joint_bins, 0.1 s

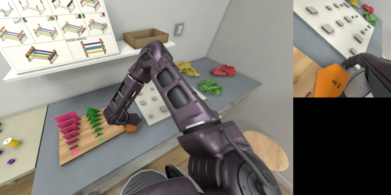R joints 107 11 -137 115 -94 74 7, 408 -95 35, 8 13 -99, 6 -99 -12, 81, tips 13 -9 103, 20 88 105, 5 88 105, -9 35 48, -18 35 44. Torso joints 633. Base. Head -28 47. Camera 122 -38 554, 60 -32 -73, -47 -88 0

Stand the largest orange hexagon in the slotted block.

130 135 128 130 126 124 124 239 128 128 128 128 128 128 128 128 128 128 129 126 128 129 126 128 128 128 128 128 128
